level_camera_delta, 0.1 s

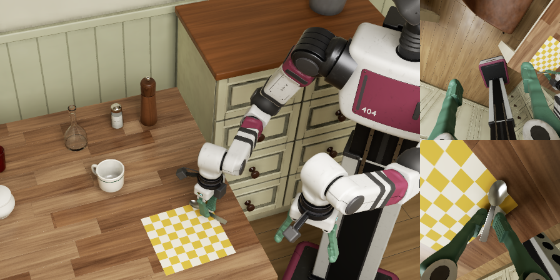R 66 1512 1251, 0 100 1, 57 0 82, 12. L 251 1145 862, 0 100 0, -92 0 40, 100. Camera 1532, 3 70 71, 100 -5 0

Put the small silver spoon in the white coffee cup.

R500503500 L500500500
